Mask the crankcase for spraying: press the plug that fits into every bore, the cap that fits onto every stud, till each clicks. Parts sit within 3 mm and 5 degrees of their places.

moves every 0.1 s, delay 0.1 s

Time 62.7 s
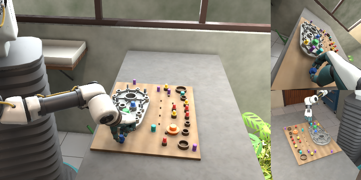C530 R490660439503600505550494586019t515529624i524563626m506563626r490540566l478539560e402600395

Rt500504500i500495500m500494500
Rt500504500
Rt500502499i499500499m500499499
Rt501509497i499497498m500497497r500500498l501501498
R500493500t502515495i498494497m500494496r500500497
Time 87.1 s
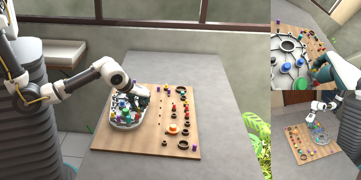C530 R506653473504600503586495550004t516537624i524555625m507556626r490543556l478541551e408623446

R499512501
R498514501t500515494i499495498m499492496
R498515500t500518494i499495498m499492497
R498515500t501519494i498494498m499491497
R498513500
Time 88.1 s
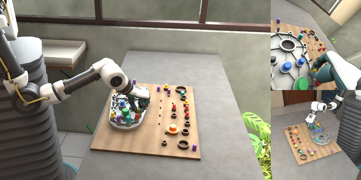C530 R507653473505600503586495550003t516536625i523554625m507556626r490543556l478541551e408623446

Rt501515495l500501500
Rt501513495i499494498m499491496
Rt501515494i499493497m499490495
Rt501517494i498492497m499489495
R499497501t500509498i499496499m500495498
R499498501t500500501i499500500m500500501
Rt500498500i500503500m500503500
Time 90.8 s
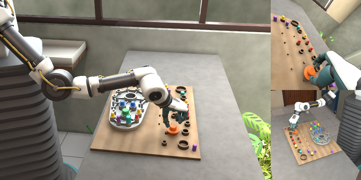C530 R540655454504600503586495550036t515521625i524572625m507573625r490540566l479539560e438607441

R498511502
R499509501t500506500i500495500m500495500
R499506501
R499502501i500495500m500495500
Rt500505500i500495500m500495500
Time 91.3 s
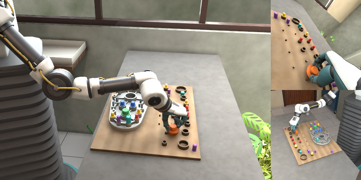C530 R540660454504600503586495550028t515526625i524568625m507568625r490540566l479539560e439607442

Rt500505500i500495500m500495500
Rt500505500i500494500m500499500
Rt500504499i499498499m500498499
Rt501510497i499496499m499495498r500501498l500501498
R498498500t502517495i499493498m499492497r500500497l501500497
R498488500t502518494i499492497m499491496
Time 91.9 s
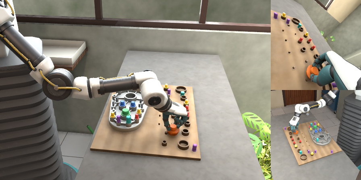C530 R540660454504600503586495550022t515528625i524565626m507566625r490540566l478539559e439607442

R497476502i499490497m500490497r500500497l501501497
R490465513500493499500t501517495r500500497l501501497
R479465526500486500500
R469471538500480500500r500500497l500500498
R464479544500479500500
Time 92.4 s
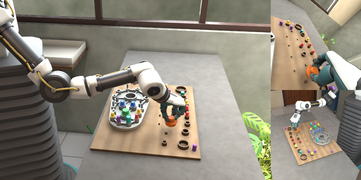C530 R537650459505600503582495557020t515529624i524563625m507565626r490540561l479540555e436608441

R462485548500478500500i498492498r500501497l500500498
R461488549500478501500
R461491549501478501500
R460493550501477501500r499501499l500501499
R461496549500478500500
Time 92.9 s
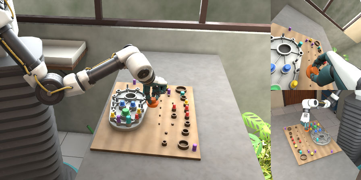C530 R519643480503600504557495582020t515529624i524563626m507564626r491541558l479540552e429614448

R461499550500478500500
R463502546500479501500r500501499l500501499
R467505541500481501500
R476511529500486500500
R486515517500491500500
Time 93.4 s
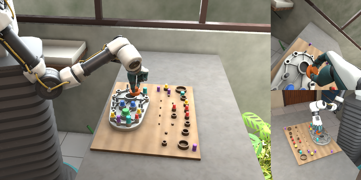C530 R501644502502600505525495597020t515529624i524563626m507564626r490542556l478542551e422618464

R494511506
hold
R499499501
hold
hold
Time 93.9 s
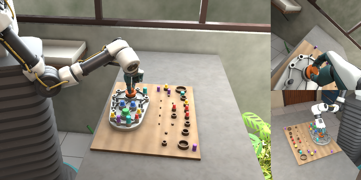C530 R498648507501600505517495598020t515529624i524564626m507565626r490542556l478542551e420618468

R498499502
R498501502
R498505502
R499507501
R499510501
R499511500
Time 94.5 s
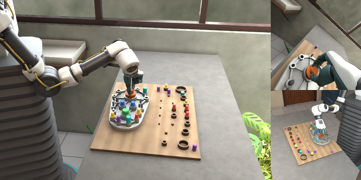C530 R497650507501600505517495598020t515529624i524564626m506565626r490542556l478542551e420618468

R499512501
R499511501
R499514501
R499515501
R499516501
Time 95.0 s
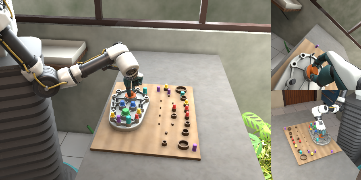C530 R497653507502600505517495598020t516528624i524563626m506564625r490542556l478542551e419618468

R499515501
R499510501
R499504501
R499499501501500501500
R499496501
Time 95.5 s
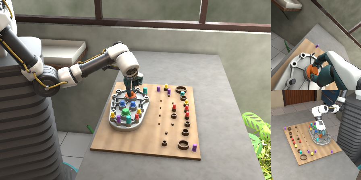C530 R497653507501600504517496598020t515528624i524563626m506564625r490542556l478542551e420618468

R499495501
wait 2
R499497501t501514496i499494498m500494497r500501500
R499498501t500505499i500498499m500498499
Rt500499500i500501500m500501500r500499500
R499496501t500497500i500503500m500503500r500499500
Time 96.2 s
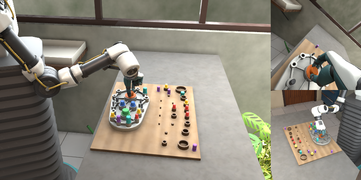C530 R497653507501600505517495598021t515528625i524563625m507564625r490543556l478542551e419618468

R500488501t500495500i500505500m500505500
R503481499500502500500t500501500i500501500m500501500r500499502l500499501
R517483494500508500500t500503500m500498500
R533491489500515500500t500504500i500498500r500499506l501498505
R545499485500519500500t500503500l500499504
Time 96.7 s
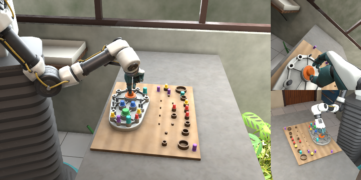C530 R500648507501600505521495598026t515526625i524566626m507567626r490541558l478541552e421617467

R548502485500520500500l500499503
R548504485500520500500r500500502l500500502
R548504485500520499500r500500502
R547505485500520499500r500500502l501500502
R547505485499520499500r500500502
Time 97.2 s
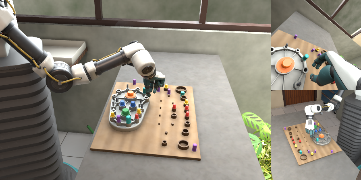C530 R523649499502600505551495586022t516528625i524565626m507565625r490540563l478540557e434611464

R544506486499519499500r500500502l500500502
R541506486499518499500
R530508490500514499500
R518508494500509499500
R507506498
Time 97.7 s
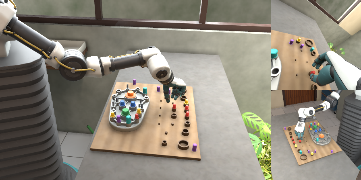C530 R545653492503600505575495566022t516528625i524565626m507565625r490540566l478540559e448598466

hold
hold
R498499501
hold
R498501500
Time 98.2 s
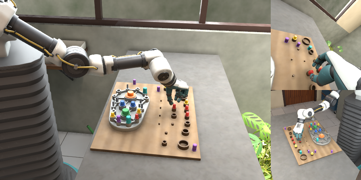C530 R546655492504600504576495564022t516528625i524565626m507565625r490540566l478540559e448597467

R498505500499500499500
R498510500
R498511501
R499508501t499506500i500494500m500495500
R499504500
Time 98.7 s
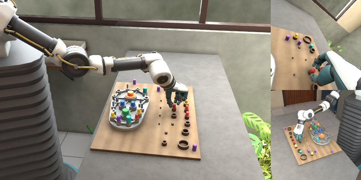C530 R546658492504600503576495565022t516528625i524565626m507565625r490540566l478540559e449597467

R499501500t500506500i500494500m500494500
Rt500506500i500494500m500494500
Rt500506500i500494500m500494500
Rt500504500i500494500m500497500
Rt500505498i499497499m499497498
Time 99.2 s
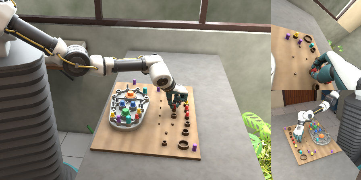C530 R546660492504600503576495565007t515536625i524557626m507558626r490540566l478540559e449596467

Rt501512496i498496498m499494497r500500498l501500499
R499492501t502518493i498493497m499492496r500500497l501500497
R499481501
R492472499i498492497m500492496r500500497
R480471496t501514495m500491496r500500497l500500498
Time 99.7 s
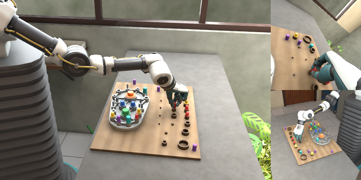C530 R546657492505600503576494565003t515538624i524556626m506557626r490540563l479540557e449597467

R469472493m500492496l500500498
R459476491t500515495i498491497m500491496r500500497l500501498
R450481489t500517494l501501498
R443487487r500501497l500501498
R440490487i498491496l500501498
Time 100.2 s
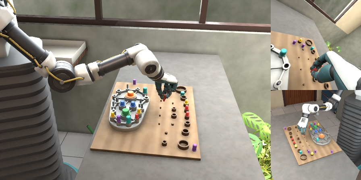C530 R531646488505600503576494564003t516538624i524555626m507557626r490540559l479540554e434611461

R438493486m499490495
R439495486500500501500r499501498l500501498
R439497486
R439499487
R442503488r500502499
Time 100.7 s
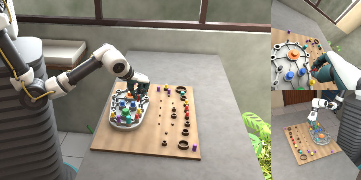C530 R502642481505600503576494564002t516538624i524555625m506557625r490542556l478542551e410623451

R447506489
R461512492
R477516495
R490513498
R498506500
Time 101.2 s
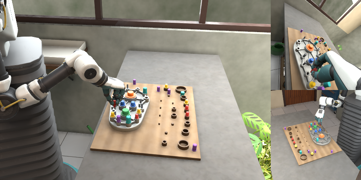C530 R480647476505600503576494564002t516538624i524555625m506557625r490543555l478542550e388626443

hold
hold
hold
R499500502
R499502502
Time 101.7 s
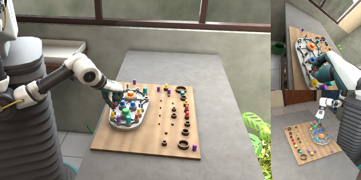C530 R480649476504600503576495565002t516538624i524555625m506557625r490543555l478542550e387626442

R499505502
R500508502
R500511501
R500512501
R499512501
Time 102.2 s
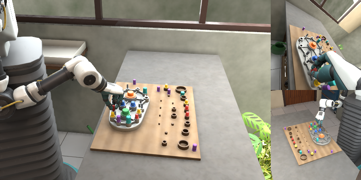C530 R480653476504600503576495564002t516538624i524555625m506557625r490543555l478542550e386626443

R499510501
R499512501t499517493m499492496
R499514501
Rt502518493
hold
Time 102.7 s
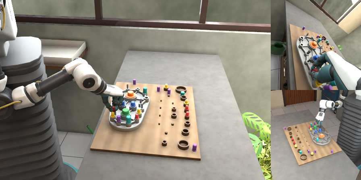C530 R480654476506600504576493564002t515537624i524553625m505556623r490543555l478542550e385626443

R499506500
R499501500
R500497500
R500494501
R500493501
hold
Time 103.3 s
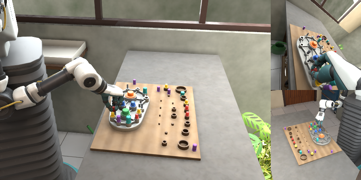C530 R480654476504600503576495565002t515538624i524554625m505557625r490543555l478542550e385626443

Rt501517494m500490496
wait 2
R500497501t501509497i499496498m500495497
R500499501t500500499i500501500m500500499
Rt500498500i500503500m500503500
R500498501t500497500i500505500m500505500
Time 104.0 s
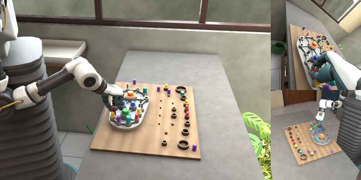C530 R480653476505600503576494564006t515536624i524556625m505558625r490543555l478542550e385626443

R500492501t500492500i501509500m500509500r500499502l500499501
R499486501t500492499i500509500r500496504l501498505
R499478501i499506500m501503500r500499505l500498504
R499474501t500498500i499502500m501500500r500499503l501498504
R500476501r500501505l500499504
